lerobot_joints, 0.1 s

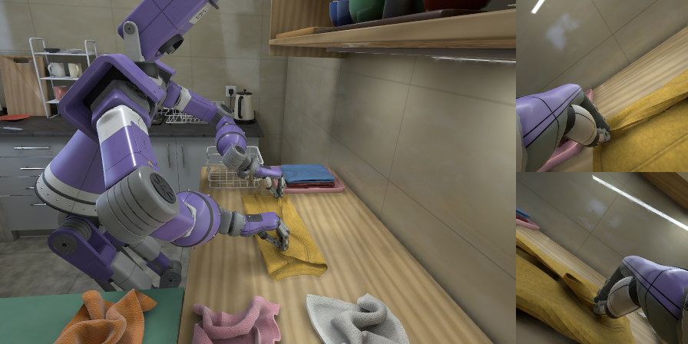R joints 71 71 -101 126 -42 -62 114, 448 -236 32, 56 2 -83, 82 4 56, 0, tips 15 40 125, 21 52 126, 5 50 126, -12 47 122. L joints 87 34 -101 115 -2 -82 101, 507 62 26, 34 1 -94, -94 -4 -34, 0, tips 15 -40 125, 19 -54 126, 4 -49 127, -12 -47 122. Torso joints 428. Base. Camera 268 -909 528, 15 91 -38, 99 -15 4
{"right_j1.pos": 71.4, "right_j2.pos": 70.7, "right_j3.pos": -100.6, "right_j4.pos": 125.9, "right_j5.pos": -41.9, "right_j6.pos": -62.0, "right_j7.pos": 114.4, "right_grip.pos": 0, "right_thumb_x.pos": 15.1, "right_thumb_y.pos": 39.6, "right_thumb_z.pos": 125.3, "right_index_x.pos": 20.9, "right_index_y.pos": 51.7, "right_index_z.pos": 126.0, "right_middle_x.pos": 4.8, "right_middle_y.pos": 50.4, "right_middle_z.pos": 125.7, "right_ring_x.pos": -12.4, "right_ring_y.pos": 47.3, "right_ring_z.pos": 121.9, "left_j1.pos": 87.3, "left_j2.pos": 34.4, "left_j3.pos": -100.8, "left_j4.pos": 114.9, "left_j5.pos": -1.5, "left_j6.pos": -82.5, "left_j7.pos": 100.7, "left_grip.pos": 0, "left_thumb_x.pos": 14.6, "left_thumb_y.pos": -40.2, "left_thumb_z.pos": 125.0, "left_index_x.pos": 19.4, "left_index_y.pos": -53.6, "left_index_z.pos": 126.3, "left_middle_x.pos": 4.2, "left_middle_y.pos": -49.4, "left_middle_z.pos": 126.7, "left_ring_x.pos": -12.4, "left_ring_y.pos": -46.5, "left_ring_z.pos": 121.9, "t1.pos": 428.4, "forward.pos": 0.0, "left.pos": 0.0, "turn_left.pos": 0.0}

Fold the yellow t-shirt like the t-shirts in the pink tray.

{"right_j1.pos": 71.5, "right_j2.pos": 70.7, "right_j3.pos": -100.5, "right_j4.pos": 125.9, "right_j5.pos": -41.8, "right_j6.pos": -62.0, "right_j7.pos": 114.3, "right_grip.pos": 0, "right_thumb_x.pos": 17.2, "right_thumb_y.pos": 64.0, "right_thumb_z.pos": 115.4, "right_index_x.pos": 19.5, "right_index_y.pos": 37.6, "right_index_z.pos": 120.3, "right_middle_x.pos": 5.0, "right_middle_y.pos": 43.5, "right_middle_z.pos": 122.2, "right_ring_x.pos": -12.4, "right_ring_y.pos": 47.8, "right_ring_z.pos": 121.8, "left_j1.pos": 87.3, "left_j2.pos": 34.4, "left_j3.pos": -100.8, "left_j4.pos": 114.9, "left_j5.pos": -1.5, "left_j6.pos": -82.5, "left_j7.pos": 100.7, "left_grip.pos": 0, "left_thumb_x.pos": 17.3, "left_thumb_y.pos": -63.7, "left_thumb_z.pos": 115.6, "left_index_x.pos": 19.4, "left_index_y.pos": -38.3, "left_index_z.pos": 120.0, "left_middle_x.pos": 4.2, "left_middle_y.pos": -40.5, "left_middle_z.pos": 121.6, "left_ring_x.pos": -12.4, "left_ring_y.pos": -46.5, "left_ring_z.pos": 121.9, "t1.pos": 428.4, "forward.pos": 0.0, "left.pos": 0.0, "turn_left.pos": 0.0}
